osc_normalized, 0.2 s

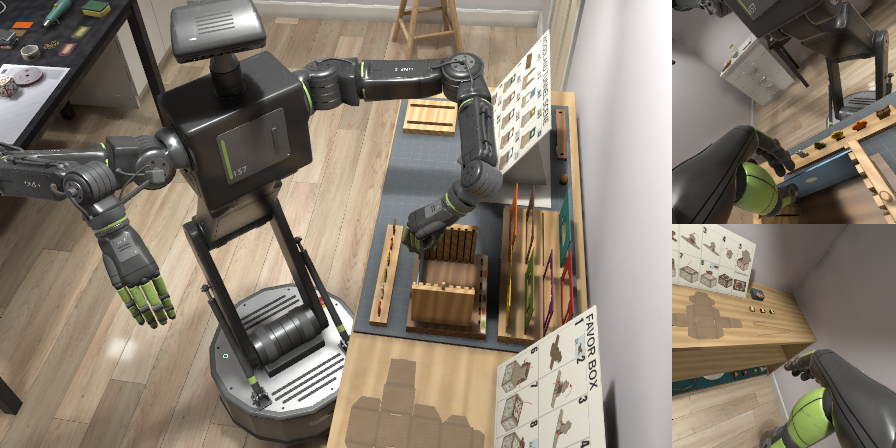R 374 -344 383, 0 0 -100, 100 0 0, 96, tips 15 -12 123, 21 106 124, 4 106 125, -13 107 122, -28 104 102. L 437 213 183, 6 -4 -100, 55 83 0, 14, tips 15 -32 125, 24 -62 126, 7 -62 125, -10 -40 66, -22 -39 60. Base. Camera 1189 -407 1332, -59 32 -74, 54 84 -7

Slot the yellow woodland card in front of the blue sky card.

[-0.001, 0.003, 0.001, 0.000, 0.000, 0.000, -1.00, 0.000, 0.000, 0.000, 0.000, 0.000, 0.000, 0.000, 0.000, 0.000, 0.000, 0.000, 0.000, 0.000, 0.000, 0.000, 0.085, 0.077, 0.018, -0.003, 0.001, 0.438, 0.68, 0.000, 0.000, 0.000, 0.000, 0.000, 0.000, 0.000, 0.000, 0.000, 0.000, 0.000, 0.000, 0.000, 0.000, 0.000, 0.000, 0.000, 0.000]
